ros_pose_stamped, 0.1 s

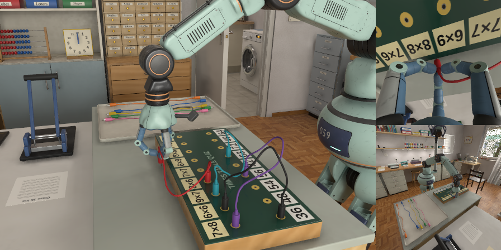R 644 29 49, 0 -1 -100, 71 70 0, 9, tips 0 -13 131, 12 7 131, -9 5 131. Base. Camera 768 777 436, -24 -90 -37, -96 26 0
pose: {position: {x: 0.6441, y: 0.0287, z: 0.0491}, orientation: {x: 0.387, y: 0.922, z: -0.002, w: 0.003}}
gripper: {position: 0.0089}
thumb: {thumb_x: 0.0000, thumb_y: -0.0131, thumb_z: 0.1312}
index: {index_x: 0.0115, index_y: 0.0072, index_z: 0.1309}
middle: {middle_x: -0.0093, middle_y: 0.0053, middle_z: 0.1309}
base: {forward: 0.0000, left: 0.0000, turn_left: 0.000}

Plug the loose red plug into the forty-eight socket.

pose: {position: {x: 0.6504, y: 0.0291, z: 0.0501}, orientation: {x: 0.379, y: 0.926, z: -0.002, w: 0.003}}
gripper: {position: 0.0000}
thumb: {thumb_x: 0.0000, thumb_y: -0.0091, thumb_z: 0.1292}
index: {index_x: 0.0068, index_y: 0.0052, index_z: 0.1281}
middle: {middle_x: -0.0028, middle_y: 0.0008, middle_z: 0.1259}
